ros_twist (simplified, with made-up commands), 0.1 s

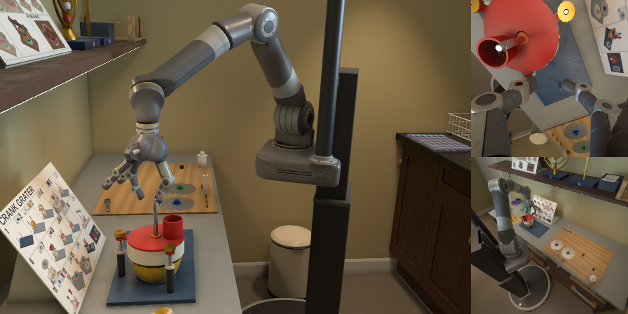R 387 481 220, 0 0 -100, 99 -15 0, 37, tips 0 -31 175, 30 124 157, 0 29 178, -30 123 159. Base. Camera -135 1534 672, 24 -93 -28, -96 -26 3

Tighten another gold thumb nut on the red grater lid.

twist: {linear: {x: -0.056, y: -0.039, z: -0.009}, angular: {x: -0.05, y: -0.01, z: 1.14}}
gripper: {position: 0.037}
thumb: {thumb_x: 0.000, thumb_y: 0.000, thumb_z: 0.000}
index: {index_x: 0.000, index_y: 0.000, index_z: 0.000}
middle: {middle_x: 0.000, middle_y: 0.000, middle_z: 0.000}
ring: {ring_x: 0.000, ring_y: 0.000, ring_z: 0.000}
cmd_vel: {linear: {x: 0.000, y: 0.000}, angular: {z: 0.00}}
